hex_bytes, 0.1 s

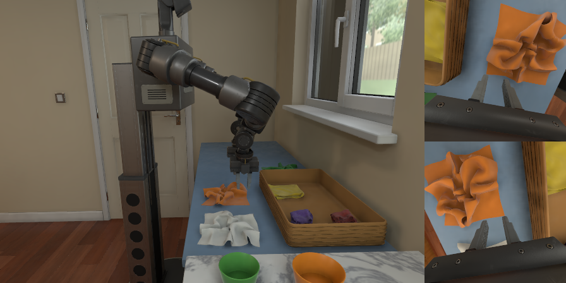R 119 416 998, 0 99 12, 100 0 0, 32. L 119 415 1165, 0 99 -12, -100 0 0, 32. Base. Camera 1299, 0 22 98, 100 2 0

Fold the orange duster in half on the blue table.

7F67FE851800800800B687F580F8508017E3800B4C800800800
